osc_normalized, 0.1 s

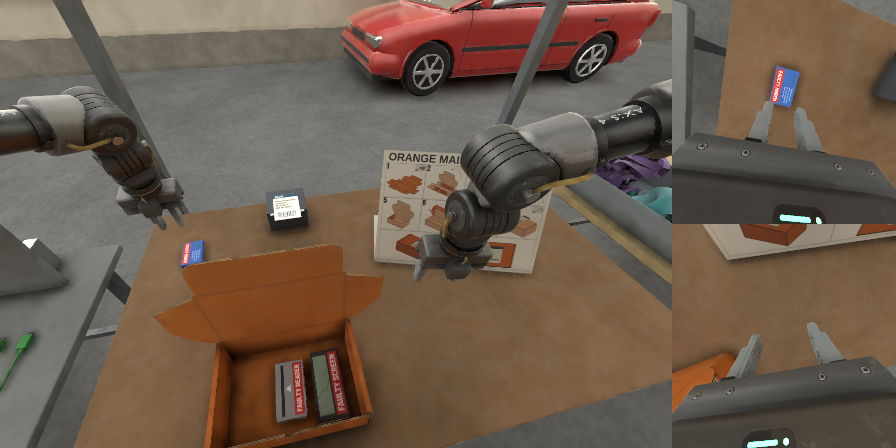R 435 -242 149, 17 -1 -99, -8 -100 0, 63. L 646 349 148, 17 4 -98, 19 -98 0, 30. Base. Camera 131 -7 613, 71 -7 -70, -9 -100 0

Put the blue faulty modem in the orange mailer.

[0.000, 0.000, 0.000, 0.000, 0.000, 0.000, -0.15, -0.009, -0.004, -0.124, 0.000, -0.001, 0.014, -0.28, 0.000, 0.000, 0.000]
